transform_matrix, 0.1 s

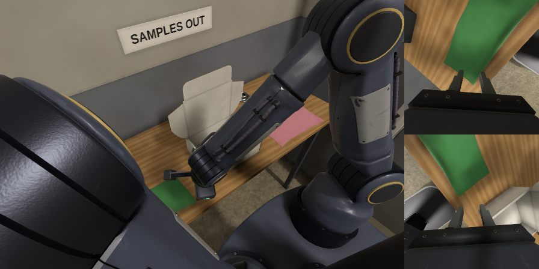R 338 75 98, 34 -7 -94, 84 -42 34, 38. L 354 319 69, 34 8 -94, -84 -43 -34, 38. Base. Camera 69 224 650, 58 -37 -73, -58 -81 -5
right matrix: 0.421 0.841 0.340 0.338 0.903 -0.424 -0.070 0.075 0.085 0.336 -0.938 0.098; gripper: 0.038
left matrix: 0.425 -0.838 0.343 0.354 -0.901 -0.426 0.077 0.319 0.081 -0.342 -0.936 0.069; gripper: 0.038
base: 0.000 0.000 0.000

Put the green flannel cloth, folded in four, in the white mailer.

right matrix: 0.622 0.734 0.273 0.341 0.776 -0.624 -0.090 0.046 0.104 0.267 -0.958 0.113; gripper: 0.045
left matrix: 0.626 -0.733 0.267 0.365 -0.774 -0.625 0.099 0.302 0.094 -0.269 -0.959 0.070; gripper: 0.045
